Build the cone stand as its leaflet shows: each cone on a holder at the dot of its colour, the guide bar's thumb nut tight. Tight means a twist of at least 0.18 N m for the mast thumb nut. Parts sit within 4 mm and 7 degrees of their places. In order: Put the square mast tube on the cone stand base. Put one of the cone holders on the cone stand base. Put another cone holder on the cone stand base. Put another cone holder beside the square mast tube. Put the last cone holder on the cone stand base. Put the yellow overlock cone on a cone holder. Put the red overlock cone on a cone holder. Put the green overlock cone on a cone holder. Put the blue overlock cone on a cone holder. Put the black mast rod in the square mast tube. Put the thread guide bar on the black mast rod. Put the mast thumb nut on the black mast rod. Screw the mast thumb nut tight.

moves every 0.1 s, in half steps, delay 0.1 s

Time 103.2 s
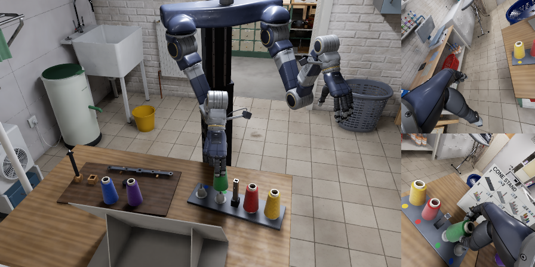C534 R514678451500600500491500400036t515519624i524570625m506570626r490542556l478541551e508672540 L615647491500600500474500596096t515512623i521394624m504394625r487393622l472396602e605664550

R497526500
R497534500
R496536502
R498536503e495508516
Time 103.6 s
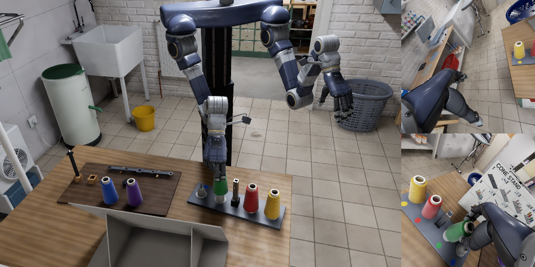C534 R514684450500600500491500400036t515519624i524570625m506570626r490542556l478541551e506674541 L615647491500600500474500596096t515512623i521394624m504394625r487393622l472396602e605664550

R499534502
R500528503
R498520503
R499514502
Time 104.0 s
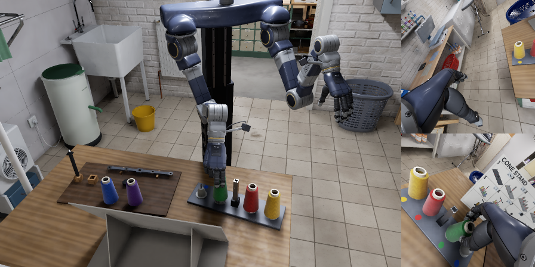C534 R513692450500600500491500400036t515519624i524570625m506570626r490542556l478541551e505676545 L615647491500600500473500596096t515512623i521394624m504394625r487393622l472396602e605664550

R499512502t501512498i499494499m500494498r500501500
Rt500504500i500498500m500498500
R499500502t500499500i500501500m500501500r500499500
Rt500498500i500502500m500502500r500499500
